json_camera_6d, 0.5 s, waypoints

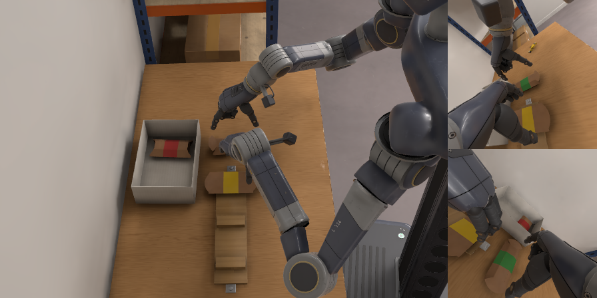R 29 -67 1571, 6 64 76, -100 7 1, 72, tips 15 -12 123, 15 106 123, 6 43 74, -10 40 66, -22 39 59. L 50 41 1471, 3 64 77, 27 73 -63, 84, tips 15 3 124, 21 -96 126, 4 -96 125, -12 -97 122, -28 -97 106. Base. Camera 1993, -5 -65 -76
{"right": {"position": [0.029, -0.067, 1.571], "rotation": [0.046, 0.761, -0.647, -0.997, 0.071, 0.013], "gripper": 0.072, "thumb": [0.015, -0.012, 0.123], "index": [0.015, 0.106, 0.123], "middle": [0.006, 0.043, 0.074], "ring": [-0.010, 0.040, 0.066], "little": [-0.022, 0.039, 0.059]}, "left": {"position": [0.050, 0.041, 1.471], "rotation": [0.964, -0.220, 0.151, 0.266, 0.733, -0.626], "gripper": 0.084, "thumb": [0.015, 0.003, 0.124], "index": [0.021, -0.096, 0.126], "middle": [0.004, -0.096, 0.125], "ring": [-0.012, -0.097, 0.122], "little": [-0.028, -0.097, 0.106]}, "base": [0.000, 0.000, 0.000]}

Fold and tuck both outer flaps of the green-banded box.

{"right": {"position": [0.023, -0.044, 1.571], "rotation": [0.045, 0.760, -0.648, -0.998, 0.068, 0.010], "gripper": 0.072, "thumb": [0.015, -0.012, 0.123], "index": [0.015, 0.106, 0.123], "middle": [0.006, 0.043, 0.074], "ring": [-0.010, 0.040, 0.066], "little": [-0.021, 0.039, 0.059]}, "left": {"position": [0.053, 0.049, 1.462], "rotation": [0.958, -0.246, 0.145, 0.281, 0.719, -0.636], "gripper": 0.084, "thumb": [0.015, 0.003, 0.124], "index": [0.021, -0.097, 0.125], "middle": [0.004, -0.096, 0.125], "ring": [-0.012, -0.098, 0.121], "little": [-0.028, -0.097, 0.106]}, "base": [0.000, 0.000, 0.000]}
